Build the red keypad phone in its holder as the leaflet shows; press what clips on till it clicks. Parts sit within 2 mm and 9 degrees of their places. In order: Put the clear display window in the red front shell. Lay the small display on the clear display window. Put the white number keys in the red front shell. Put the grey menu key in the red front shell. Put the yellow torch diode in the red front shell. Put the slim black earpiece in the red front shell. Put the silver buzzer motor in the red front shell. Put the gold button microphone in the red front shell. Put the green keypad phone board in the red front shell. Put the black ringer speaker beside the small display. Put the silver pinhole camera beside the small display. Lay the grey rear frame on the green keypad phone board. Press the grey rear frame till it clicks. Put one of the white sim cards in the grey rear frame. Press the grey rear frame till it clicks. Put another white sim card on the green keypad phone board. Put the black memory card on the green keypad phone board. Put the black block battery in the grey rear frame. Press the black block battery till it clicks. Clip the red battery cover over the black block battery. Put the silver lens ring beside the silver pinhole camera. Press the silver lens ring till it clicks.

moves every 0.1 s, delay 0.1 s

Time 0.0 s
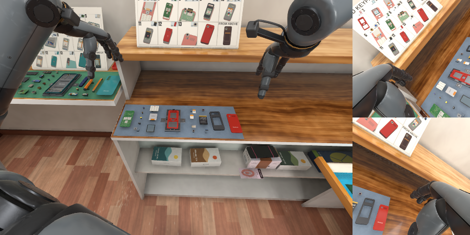C546 R559561342500600500538500592096t517487622i529606624m506607625r482607621e610542259 L445559359500600499461499408096t517513622i529394623m506393625r482393621e389571290

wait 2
R498503499499500501500
R496507498497500503500
R494511496496500506500
R491514495494499508500
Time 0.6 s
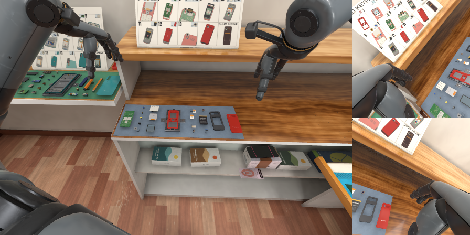C546 R557564341495600497538505592096t517487622i529606623m506607625r482607621e610544260 L445559359500600499461499408096t517513622i529394623m506393625r482393621e389571290

R488517493493499510500e500507501
R486520491491500512500e502508498
R483522489489500514500e500512501
R480524487487500517500e500516501
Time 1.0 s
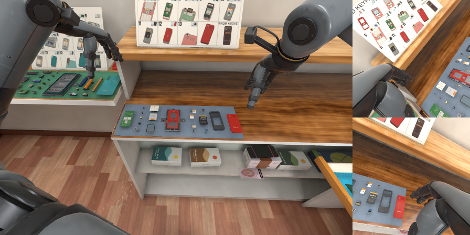C546 R550572337478596483535524591096t517487622i529606623m506607625r482607621e611548260 L445558359500600499461499408096t517513622i529394623m506393625r482393621e389571291

R478523485486501519500e502517498
R476523483484502521500e501519498
R475520482482503523500e499521500
R474517482480504525500e499522499
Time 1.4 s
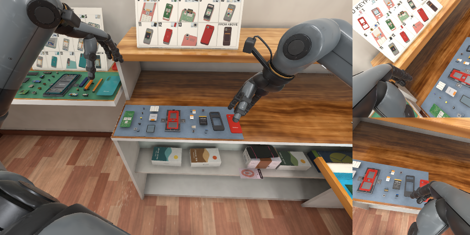C546 R539581329450578463525554581096t517487622i529606623m506607625r482607621e611557260 L445559359500600499461499408096t517513622i529394623m506393625r482393621e389571290

R474513483478506526500e499525497
R475508485477507528500e498526496
R477505487475509529500e498528494
R480501491473510531500e498529492
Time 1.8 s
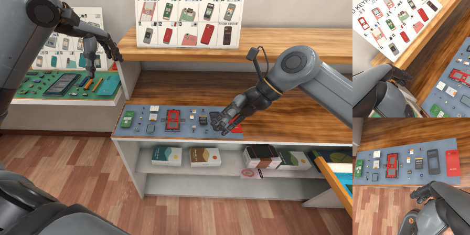C546 R527584322421536450503584555096t517487622i529606623m506607625r482607621e610568258 L445559359500600499461499408096t517513622i529394623m506393625r482393621e389571290

R484497496472511532500e497530491
R489492504470513533500e495531490
R493487512470515534500e494531489
R496483521470517535500e492531489
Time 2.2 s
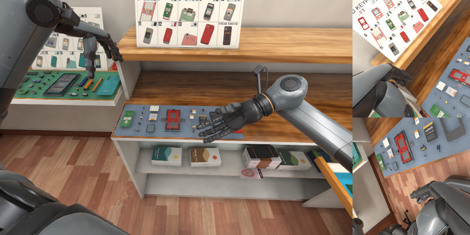C546 R521578324411473464465592518096t517487622i529606623m506607625r482607621e608580254 L445559359500600499461499408096t517513622i529394623m506393625r482393621e389571290

R499476531471520537500e490531489
R502465541472523539500e488529491
R503456546475524536500e487524494
R503451543479523530500e487519498
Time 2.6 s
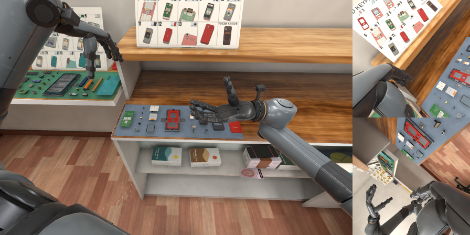C546 R523562342436424511423564502096t517487622i529606623m506607625r482607621e603592251 L445559359500600499461499408096t517513622i529394623m506393625r482393621e389571290

R504449536482521525500e488514500
R506450529482519523500e488512502
R510453524482517521500e489509503
R514459520480514519500e490508503
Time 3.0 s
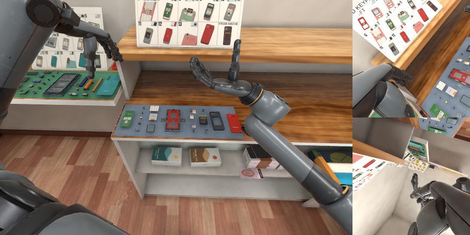C546 R527541357473416546408536512096t517487622i529606623m506607625r482607621e598597252 L445559359500600499461499408096t517513622i529394623m506393625r482393621e389571290

R518465516478512519500e492506503
R523473512475510519500
R527481509472506518500
R531489505470502517500e509493497
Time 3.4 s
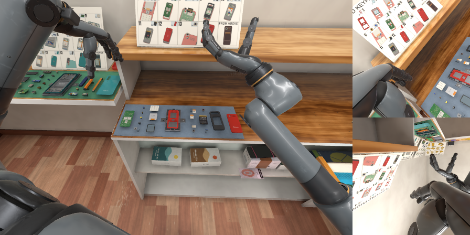C546 R538531365502436577402515515096t517487622i529606623m506607625r482607621e596598253 L445558359500600499461499408096t517513622i529394623m506393625r482393621e389571290

R529495499471498515500e514489495
R524501494473496512500e518487492
R521504490475495510500e520485490
R520508486475494510500e521484487
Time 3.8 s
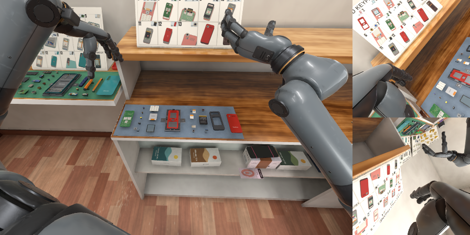C546 R549532364506472596400501507096t517487622i529606623m506607625r482607621e604592249 L445559359500600499461499408096t517513622i529394623m506393625r482393621e389571290

R520514482473494510500e521485483
R522521476470494511500e520487479
R526531468465497513500e520490472
R533544461460501514500e518494465
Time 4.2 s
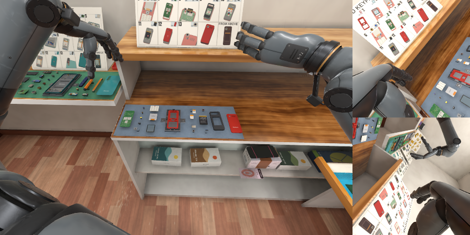C546 R558544353499518598401486502096t517487622i529606623m506607625r482607621e612587240 L445559359500600499461499408096t517513622i529394623m506393625r482393621e389571290

R538552456458506515500e514499461
R539553453458510515500e510501460
R537550453460513513500e507501463
R533545455464514511500e505500466
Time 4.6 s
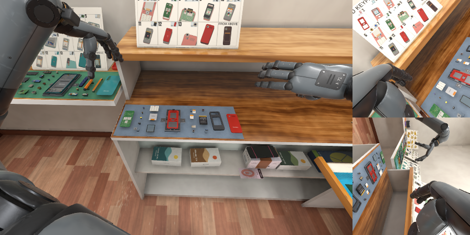C546 R574568332501570571408473527096t517487622i529606623m506607625r482607621e617588223 L445559359500600499461499408096t517513622i529394623m506393625r482393621e389571290

R529540456467515509500e503500469
R525533457470515508500e502498472
R521527460473514506500e502497476
R518523464476513504500e501497479
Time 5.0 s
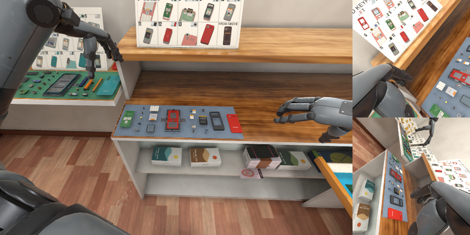C546 R585583312502594534419481556096t517487622i529606623m506607625r482607621e618588210 L445559359500600499461499408096t517513622i529394623m506393625r482393621e389571290

R514519468479512503500e501496482
R512514472483510503500e500496484
R510511476486509502500e500497487
R507508481489507501500
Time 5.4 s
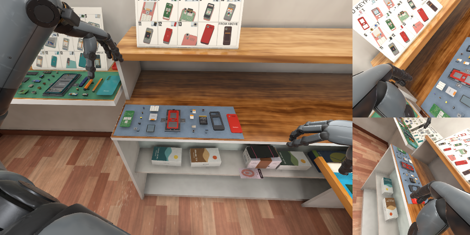C546 R590590299501600508430494571096t517487622i529606623m506607625r482607621e618586202 L445559359500600499461499408096t517513622i529394623m506393625r482393621e389571290

R504506487492505501500
R503503492495503500500
hold
R500500499499500500500
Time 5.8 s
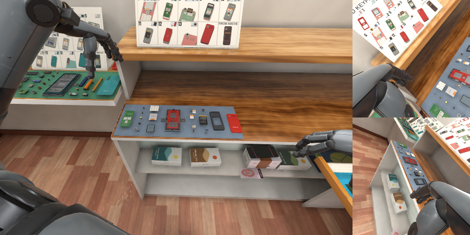C546 R592592294500600500433500574096t517487622i529606623m506607625r482607621e618585200 L445559359500600499461499408096t517513622i529394623m506393625r482393621e389571290

hold
hold
hold
B504500507
B514500523
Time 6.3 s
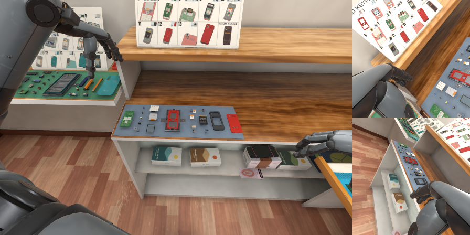C546 R592592294500600500433500574096t517487622i529606623m506607625r482607621e618585201 L445558359500600499461499408096t517513622i529394623m506393625r482393621e389571291

R500501502 B525501542
R500502505 L499502504 B532502555
B533502557
R499499501 B530501548
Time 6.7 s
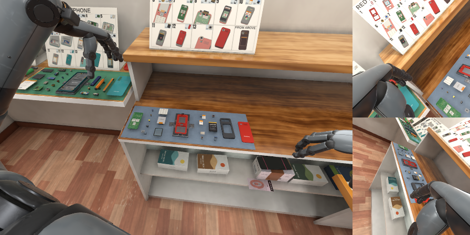C546 R591592295500600500433500574096t517487622i529606623m506607625r482607621e619585205 L444559359499600499461499408096t517513622i529394623m506393625r482393621e387571289

B521501532
B509500514
R501499496 L502498497
hold
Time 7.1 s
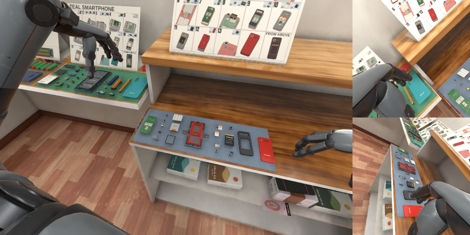C546 R592592295500600499433501574096t517487622i529606623m506607625r482607621e618585200 L445559359500600499461499408096t517513622i529394623m506393625r482393621e389571290

hold
hold
hold
hold
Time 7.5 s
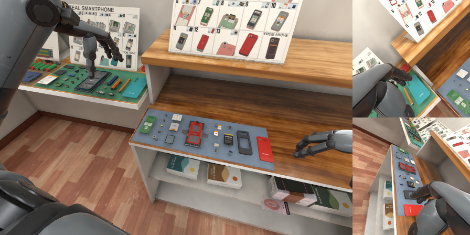C546 R592592294500600500433500574096t517487622i529606623m506607625r482607621e618585200 L445558359500600499461499408096t517513622i529394623m506393625r482393621e389571290

hold
hold
hold
hold
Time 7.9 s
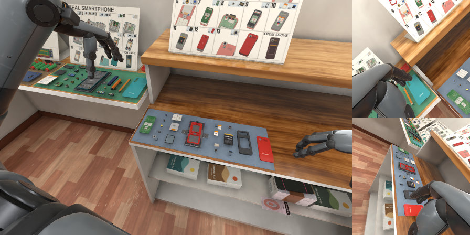C546 R592592294500600500433500574096t517487622i529606623m506607625r482607621e618585200 L445558359500600499461499408096t517513622i529394623m506393625r482393621e389571291

Lm500507500r500502500
Lm500533495r502520501
Lm500555474r504551488
Li500501500m500552458r505562459
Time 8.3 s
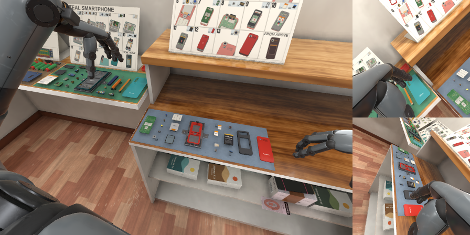C546 R592592294500600500433500574096t517487622i529606623m506607625r482607621e618585200 L445558359500600499461499408092t517513622i529394623m506415623r483406622e389571291

Lm500529461r503544450
Lm500509478
Lm500503491r500502485
Lm500501494r500501494
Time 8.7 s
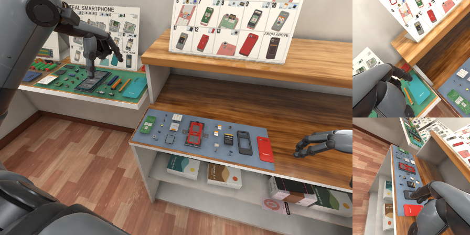C546 R592592294500600500433500574096t517487622i529606623m506607625r482607621e618585200 L445558359500600499461499408071t517513622i529395624m506456580r487461573e389571290

L501501500500501500500t500497501i499508502m500500496r500499495
L508508498500506500500t500492502i499513502
L516517495500513500500t500489501i499515498
L524527492500519500500t500489501i499511495
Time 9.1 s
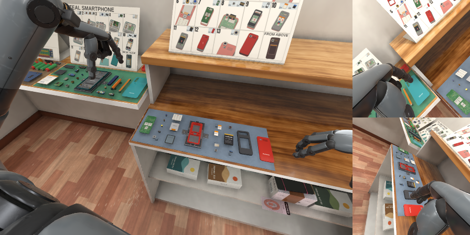C546 R592592294500600500433500574096t517487622i529606623m506607625r482607621e618585200 L447561359500600499455499411061t517508623i528405625m506456575r487460567e389573290

L529533491500523500500t500490497i499510489
L531537491500524500500t500489491i499512486
L530538490500524500500t500487486i499511490
L530538490500525499500t500488487i500503495
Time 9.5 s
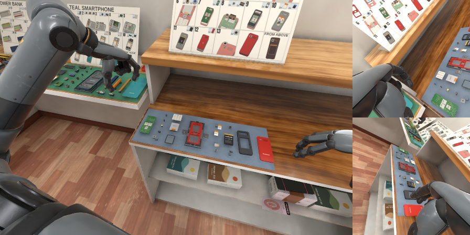C546 R592592294500600500433500574096t517487622i529606623m506607625r482607621e618585200 L460575355499600499428499430037t517492619i527422612m506456575r487460567e391581289

L530539491500525499500t500490492i500502499
L531540491500525500500t500500502i500504499
L531541490500525500500t500494499i499512496m500500498r500500498
L531541490500524499500t500497498i500502499m500500499r500500499
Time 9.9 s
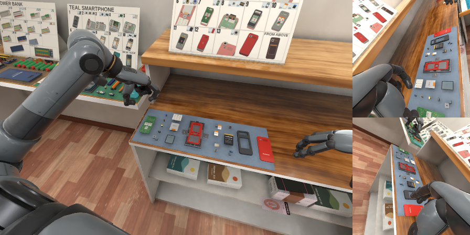C546 R592592294500600500433500574096t517487622i529606623m506607625r482607621e618585200 L473593350499600499407499462025t517484611i526427609m506456575r487460567e395587290

L530542491500524499500t501489494i500505498m500500498r500500498
L530543491500524500500t501484494i499509497m500500497r500500497
L530543491500524500500t500502500i500496501m500500501r500500501
L526537492500521499500
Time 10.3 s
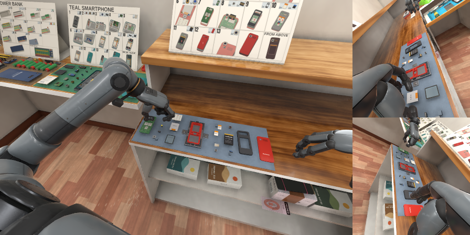C546 R592592294500600500433500574096t517487622i529606623m506607625r482607621e618585200 L486611346499600499400499498007t518470605i526437606m506456572r487460564e401592294

L520529493500516499500i501491503m500500503r500500503
L510518496500508500500
L503509499
L500504500
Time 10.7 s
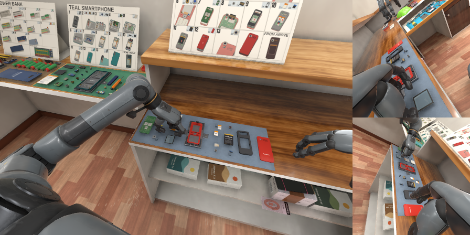C546 R592592294500600500433500574096t517487622i529606623m506607625r482607621e618585200 L493622344499600499402499517021t517480607i526427609m506456575r487460567e405594296

hold
hold
hold
hold
L500506499
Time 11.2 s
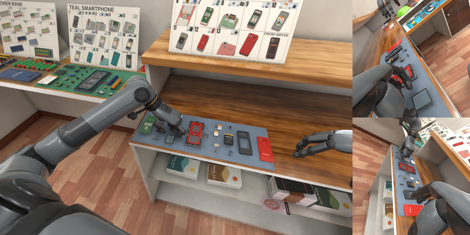C546 R592592294500600500433500574096t517487622i529606623m506607625r482607621e618585200 L493623344499600499401499517022t517480607i526427609m506456575r487460567e405595296

L501511498
L501511499
L501508500
hold
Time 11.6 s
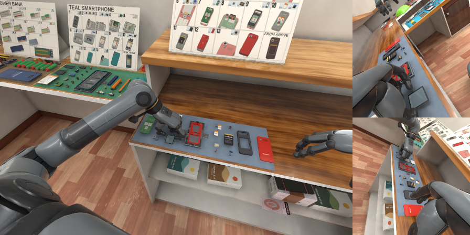C546 R592592294500600500433500574096t517487622i529606623m506607625r482607621e618585200 L493627343499600499401499517022t517480607i526427609m506456575r487460567e405596295

hold
L500500500t500498500i500503500
Lt500495500i500505500
hold
Li500505500
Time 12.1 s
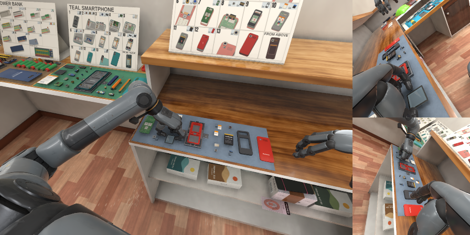C546 R592592294500600500433500574096t517487622i529606623m506607625r482607621e618585200 L493627343499600499401499517017t517477607i526431609m506456575r487460567e405596295

Li500505500
Lt500501499i500502499m500500499r500500499
Lm500500497r500500497
Lt501497499i500503499
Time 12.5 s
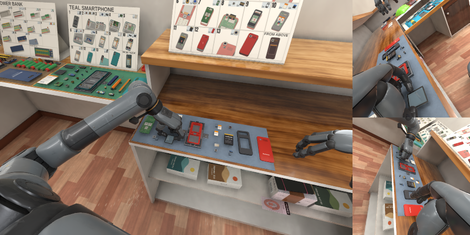C546 R592592294500600500433500574096t517487622i529606623m506607625r482607621e618585200 L493627343499600499401499517016t517477607i526433609m506456574r487460566e405596295

Lm500500497r500500497
Li500503500m500500497r500500498
Lt500498500i500503499r500499498
L500499500m500500498
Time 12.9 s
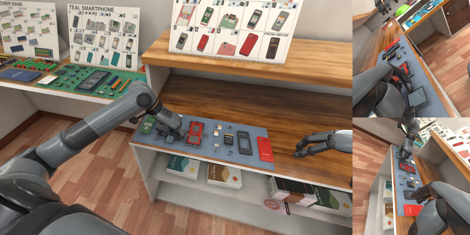C546 R592592294500600500433500574096t517487622i529606623m506607625r482607621e618585200 L493627343499600499401499517015t517476608i526433609m506456570r487460563e405596295

L500496500
L500493500
L500492500
L501491500
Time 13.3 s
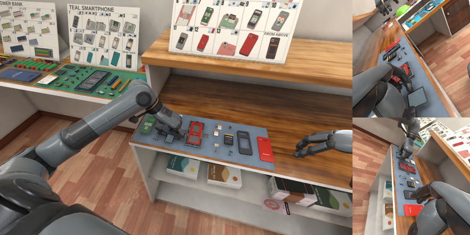C546 R592592294500600500433500574096t517487622i529606623m506607625r482607621e618585200 L493625343499600499401499517015t517476608i526433609m506456569r487459562e405595295

L509490505501500499500
L519490510502499499500
L530493515503497499500
L536495518503497499500
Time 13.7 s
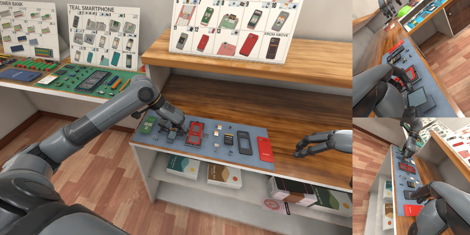C546 R592592294500600500433500574096t517487622i529606623m506607625r482607621e618585200 L499622346500600501401500516015t517476608i526433609m506456569r487459562e410595301

L539498520504497499500
L538502520504496499500
L532505516504497499500
L525506512503498499500
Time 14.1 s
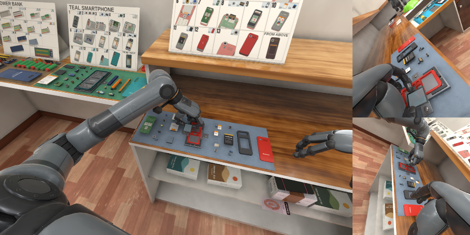C546 R592592294500600500433500574096t517487622i529606623m506607625r482607621e618585200 L515622355501600506401500511015t517476608i526433609m506456569r487459562e423596309

L514506507
L505506503501499499500
hold
hold
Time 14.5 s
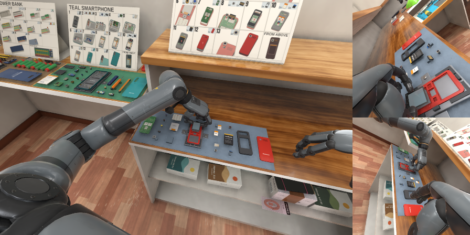C546 R592592294500600500433500574096t517487622i529606623m506607625r482607621e618585200 L520624358501600508400501509015t517476608i526433609m506456569r487459562e426597310

hold
hold
hold
L500502499501499501500
L500504499501499502500
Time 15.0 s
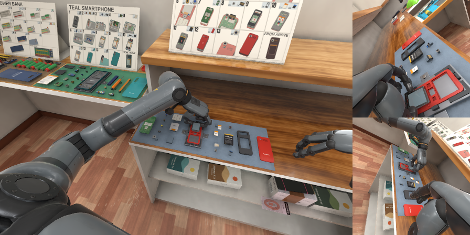C546 R592592294500600500433500574096t517487622i529606623m506607625r482607621e618585200 L520624358501600508400500509015t517476608i526433609m506456569r487459562e426597309

L500504500
L500503500
hold
L500500498
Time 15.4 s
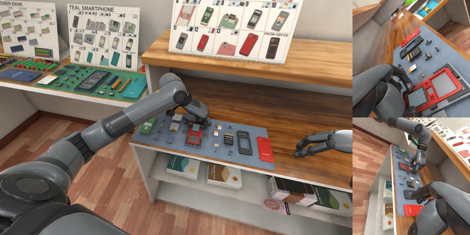C546 R592592294500600500433500574096t517487622i529606623m506607625r482607621e618585200 L520626357500600509400499508015t517476608i526433609m506456569r487459562e426597309

hold
hold
hold
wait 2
Lt501499499i500501499
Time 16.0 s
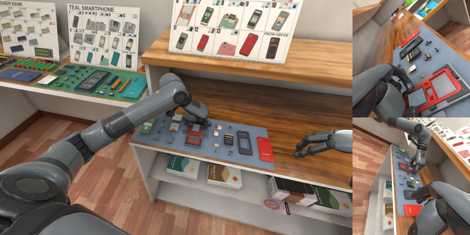C546 R592592294500600500433500574096t517487622i529606623m506607625r482607621e618585200 L520626357500600509400499508015t517476608i526434609m506456569r487459562e426597309

Lt500501500i500499500
hold
Lt500502500i500498500
Lt500503500i500497500
